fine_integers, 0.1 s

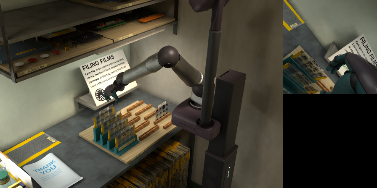R 523 229 322, 7 -27 -96, 100 8 6, 47, tips 15 16 124, 24 78 125, 6 78 125, -10 40 64, -21 39 57. Camera -699 1371 1275, 58 -66 -48, -75 -66 0
52266,22884,32241,19712,21119,-2194,4703,1502,1574,12441,2367,7752,12528,632,7802,12496,-985,3992,6369,-2133,3914,5741

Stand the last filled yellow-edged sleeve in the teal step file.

51750,22885,32288,19723,21117,-2277,4715,1516,1544,12403,2337,7804,12523,628,7810,12493,-985,3992,6572,-2145,3911,5897
